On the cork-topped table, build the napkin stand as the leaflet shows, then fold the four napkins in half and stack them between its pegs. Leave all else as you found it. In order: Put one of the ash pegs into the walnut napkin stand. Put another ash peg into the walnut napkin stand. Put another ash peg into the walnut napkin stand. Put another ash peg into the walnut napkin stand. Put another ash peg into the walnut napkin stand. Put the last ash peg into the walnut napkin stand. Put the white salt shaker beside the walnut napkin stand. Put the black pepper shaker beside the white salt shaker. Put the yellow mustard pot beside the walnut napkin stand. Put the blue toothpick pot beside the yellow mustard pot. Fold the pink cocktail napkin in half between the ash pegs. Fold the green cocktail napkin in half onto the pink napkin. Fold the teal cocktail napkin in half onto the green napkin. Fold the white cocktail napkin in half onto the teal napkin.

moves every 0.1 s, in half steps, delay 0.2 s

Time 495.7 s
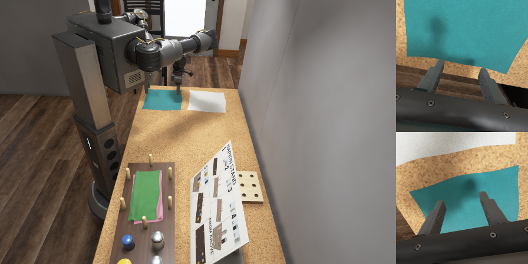C540 R481719606500600500503500400059e521619572 L431719605500600499502499400060e416624657

R502542499 L500542500
R501538502 L500536500
R500532500 L500532500
R500524500 L500526500
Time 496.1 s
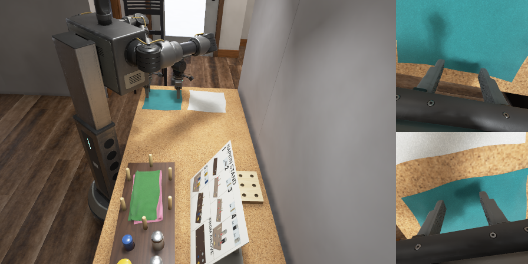C540 R482727606500600500503500400059e519624573 L431727605500600499502499400060e415631657

R499516498 L500518500
R500510500 L500510500
R500506500
hold
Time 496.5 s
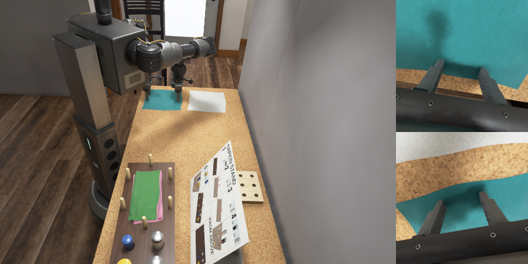C540 R482731606500600500503500400059e519627573 L431732605500600499502499400060e415634656

hold
hold
R500500500 L500502500
R500502500 L500504500
R500506500 L500506500
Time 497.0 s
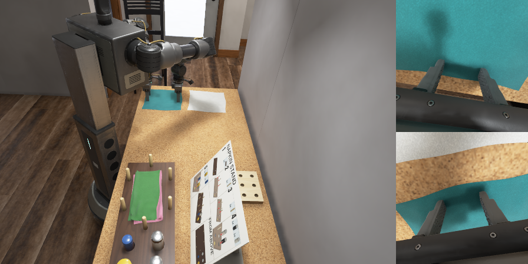C540 R482732606500600500503500400059e519627573 L431732605500600499502499400060e414635656

R500508500 L500506500
R500506500 L499506498
R500506500 L499506498
L499506498
